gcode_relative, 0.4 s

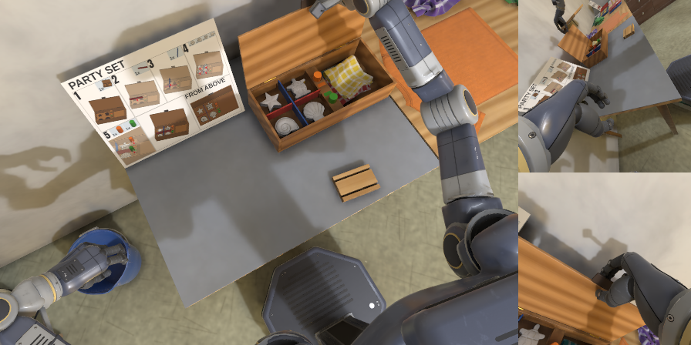R 765 -254 297, 31 0 -95, 95 -1 31, 20, tips 15 29 125, 24 64 125, 7 64 125, -10 41 65, -21 40 59. L 416 465 173, 5 -13 -99, -31 94 -14, 29, tips 14 -25 124, 24 -69 125, 7 -69 125, -10 -40 66, -21 -39 59. Base. Camera 223 173 946, 29 -14 -95, -47 -88 -1

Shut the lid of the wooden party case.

T1 G91 G1 X-32.1 Y0.1 Z2.9 A-0.1 B-2.7 C0.0 S18.8
T1 M100 (middle) 0.0 -1.1 0.2
T2 G91 G1 X0.0 Y0.0 Z0.0 A0.0 B0.0 C0.0 S29.1
